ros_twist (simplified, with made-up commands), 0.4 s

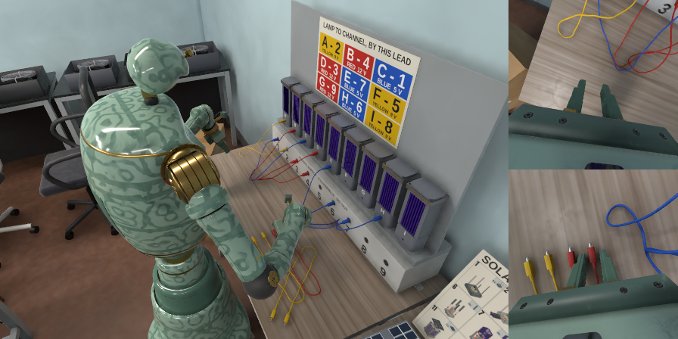R 376 -155 15, 9 50 -86, 98 -18 0, 24. L 365 275 156, 38 0 -93, 0 -100 1, 28. Base. Camera -108 -829 981, 38 68 -63, 85 -53 -6

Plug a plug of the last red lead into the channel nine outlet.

right_twist: {linear: {x: 0.001, y: -0.002, z: -0.004}, angular: {x: 0.00, y: 0.01, z: 0.00}}
right_gripper: {position: 0.009}
left_twist: {linear: {x: 0.000, y: 0.000, z: 0.000}, angular: {x: 0.00, y: 0.00, z: 0.00}}
left_gripper: {position: 0.028}
cmd_vel: {linear: {x: 0.000, y: 0.000}, angular: {z: 0.000}}
